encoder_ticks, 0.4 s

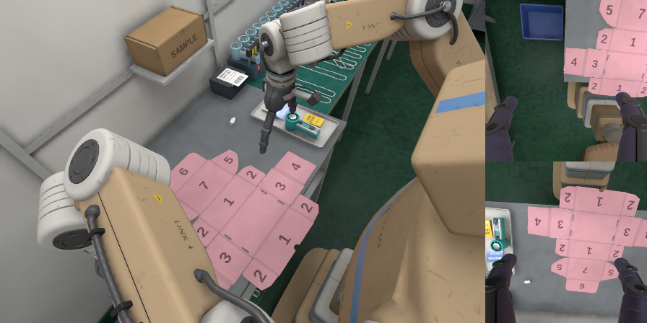R joints 143 -6 -121 69 -82 59 63, 400 -97 1126, 1 -1 -100, -2 100 -1, 126, tips 0 -74 146, 0 74 147. L joints 152 16 -145 76 -81 62 -140, 410 313 1148, -1 -2 -100, 9 -100 2, 126, tips 0 75 146, 0 -74 147. Torso joints 462. Base. Camera 179 316 1644, 37 -45 -81, -82 -56 -7
3673,1985,675,2830,1119,2715,2760,126,0,-74,146,0,74,147,3772,2234,393,2914,1125,2752,460,126,0,75,146,0,-74,147,462,0,0,2048

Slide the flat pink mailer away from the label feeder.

3582,2092,732,2997,1209,2529,2810,126,0,-74,146,0,74,147,3641,2362,576,2972,1194,2644,1032,126,0,75,146,0,-74,147,462,0,0,2048
